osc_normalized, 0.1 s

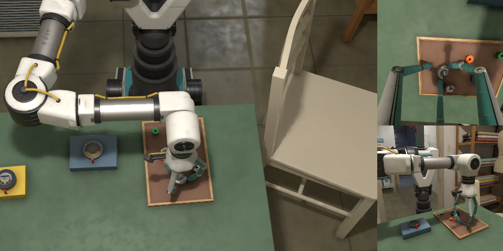R 516 63 26, 0 0 -100, -92 39 0, 52, tips 0 -32 200, 28 16 200, -28 16 200. Camera 1137 -8 1550, -46 6 -89, 3 100 5

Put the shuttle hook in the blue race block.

[0.000, 0.000, 0.000, 0.000, 0.000, 0.000, 0.41, 0.000, 0.000, 0.000, 0.000, 0.000, 0.000, 0.000, 0.000, 0.000]
